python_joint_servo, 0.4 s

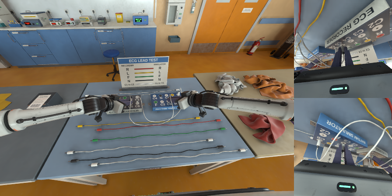R joints 78 59 -104 107 36 -25 51, 582 -191 69, 66 40 -63, -51 86 0, 11. L joints 73 45 -98 105 33 -32 51, 579 77 69, 62 -47 -63, 61 79 0, 11. Torso joints 366. Base. Head -4 46. Camera 149 -6 537, 70 -5 -72, -7 -100 0
right.servo_j([1.357, 1.027, -1.820, 1.859, 0.631, -0.433, 0.882])
right.gripper.move(0.011)
left.servo_j([1.268, 0.782, -1.705, 1.826, 0.579, -0.567, 0.897])
left.gripper.move(0.011)
torso.move(0.366)
base.move(0.000, 0.000, 0.000)
head.move(-0.074, 0.799)

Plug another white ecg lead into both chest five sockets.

right.servo_j([1.339, 1.004, -1.835, 1.819, 0.643, -0.420, 0.868])
right.gripper.move(0.000)
left.servo_j([1.264, 0.755, -1.727, 1.783, 0.610, -0.559, 0.872])
left.gripper.move(0.000)
